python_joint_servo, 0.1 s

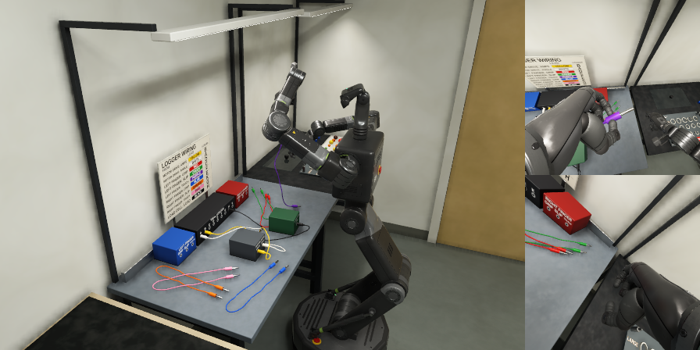R joints 74 90 -82 122 65 -51 36, 400 -387 999, 0 0 -100, 100 8 0, 16, tips 17 25 106, 17 69 107, 6 44 74, -10 40 66, -22 39 60. L joints 122 10 -67 87 95 -90 109, 374 -119 1390, -13 -61 -78, -95 -14 27, 0, tips 17 -37 106, 18 -59 107, 6 -45 62, -10 -43 56, -22 -42 51. Torso joints 356. Base. Camera -294 1739 1947, 36 -83 -43, -92 -39 -1
right.servo_j([1.287, 1.573, -1.428, 2.127, 1.126, -0.887, 0.627])
right.gripper.move(0.016)
right.move_thumb(0.017, 0.025, 0.106)
right.move_index(0.017, 0.069, 0.107)
right.move_middle(0.006, 0.044, 0.074)
right.move_ring(-0.010, 0.040, 0.066)
right.move_little(-0.022, 0.039, 0.060)
left.servo_j([2.133, 0.182, -1.163, 1.513, 1.659, -1.579, 1.904])
left.gripper.move(0.000)
left.move_thumb(0.017, -0.037, 0.106)
left.move_index(0.018, -0.059, 0.107)
left.move_middle(0.006, -0.045, 0.062)
left.move_ring(-0.010, -0.043, 0.056)
left.move_little(-0.022, -0.042, 0.051)
torso.move(0.356)
base.move(0.000, 0.000, 0.000)

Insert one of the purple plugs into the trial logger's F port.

right.servo_j([1.288, 1.573, -1.428, 2.127, 1.127, -0.887, 0.626])
right.gripper.move(0.017)
right.move_middle(0.006, 0.044, 0.075)
right.move_little(-0.021, 0.039, 0.060)
left.servo_j([2.068, 0.263, -1.219, 1.620, 1.627, -1.589, 2.052])
left.move_thumb(0.019, -0.055, 0.094)
left.move_index(0.023, -0.038, 0.090)
left.move_middle(0.006, -0.045, 0.063)
left.move_little(-0.021, -0.041, 0.051)
